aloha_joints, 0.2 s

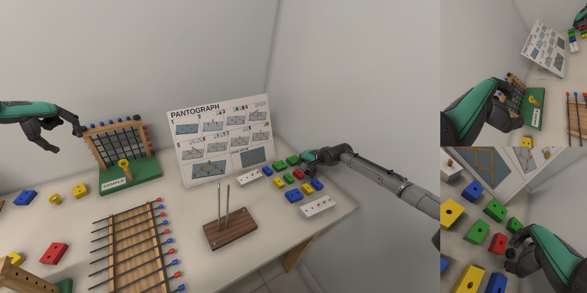R joints 59 40 -68 53 57 -35 -2, 652 -365 778, 5 -24 -97, 96 28 -2, 36, tips 15 21 124, 24 72 125, 6 72 125, -10 41 66, -22 39 60. L joints 13 76 6 103 91 -62 -15, 500 399 1061, 14 -6 -99, -89 43 -15, 46, tips 15 -16 125, 24 -77 125, 6 -78 126, -10 -40 66, -22 -40 59. Torso joints 290. Base. Head 0 35. Camera 122 0 1355, 77 0 -64, 0 -100 0
[0.221, 1.335, 0.101, 1.799, 1.584, -1.082, -0.269, 0.48, 0.015, -0.016, 0.125, 0.024, -0.077, 0.125, 0.006, -0.078, 0.126, -0.010, -0.040, 0.066, -0.022, -0.040, 0.059, 1.034, 0.702, -1.190, 0.917, 0.988, -0.618, -0.042, 0.37, 0.015, 0.021, 0.124, 0.024, 0.072, 0.125, 0.006, 0.072, 0.125, -0.010, 0.041, 0.066, -0.022, 0.039, 0.060, 0.290, 0.000, 0.000, 0.000, 0.000, 0.618]

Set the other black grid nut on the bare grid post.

[0.223, 1.335, 0.098, 1.799, 1.584, -1.082, -0.269, 0.48, 0.015, -0.016, 0.125, 0.024, -0.076, 0.125, 0.006, -0.078, 0.126, -0.010, -0.040, 0.065, -0.021, -0.040, 0.058, 1.034, 0.701, -1.190, 0.914, 0.988, -0.618, -0.043, 0.32, 0.015, 0.026, 0.124, 0.024, 0.067, 0.125, 0.006, 0.067, 0.125, -0.010, 0.040, 0.065, -0.021, 0.039, 0.060, 0.290, 0.000, 0.000, 0.000, -0.001, 0.618]
